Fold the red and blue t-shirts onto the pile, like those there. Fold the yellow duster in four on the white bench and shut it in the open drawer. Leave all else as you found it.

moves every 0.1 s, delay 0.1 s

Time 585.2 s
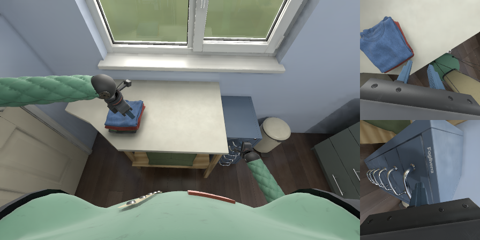C558 R611762367503563578502422563006e614670214 L439655358516598512568498427040e320566300 E500557

R499468465495500500500e514485466
R499467466494500501521
R500466468495500501500
R500465470495500500510
R501463470494500500500
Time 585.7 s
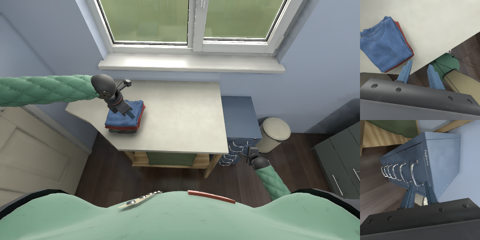C557 R610744349503570571502429570035e623660196 L439655358516598512568498427040e320566300 E500557

R500464471494500501511e520478478
R500464472495500501500
R500463473495500500508
R499464474495500500500
R500468478496500500505
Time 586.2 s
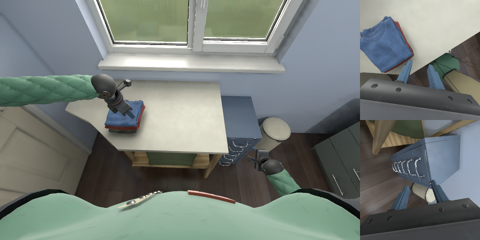C557 R610724334503578563503437577055e634647182 L439654358516598512568498427040e320566301 E500557

R500475483497500500500
R500480487497500500500
R500490493
hold
hold
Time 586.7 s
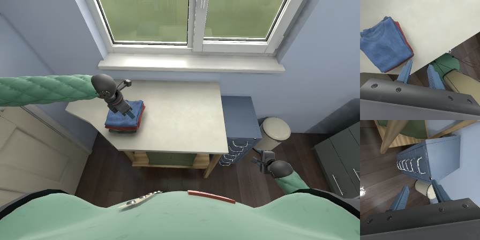C557 R610714327503581559503441581060e640638177 L439655358516598512568498427040e320566301 E500557

R500499499
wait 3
R501498499
hold
R500499499
hold
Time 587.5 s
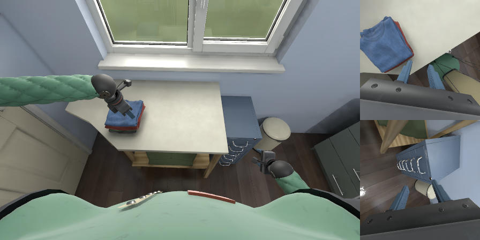C557 R610714327503581559503441580060e640638177 L439654358516598512568498427040e320566301 E500557

hold
hold
hold
hold
hold
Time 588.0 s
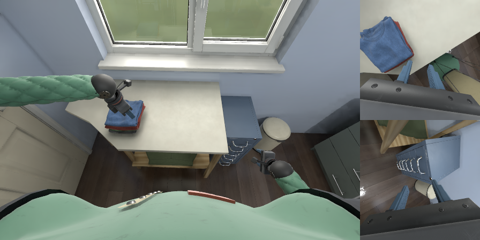C557 R610714327503581559503441580060e640638177 L439654358516598512568498427040e320566301 E500557

hold
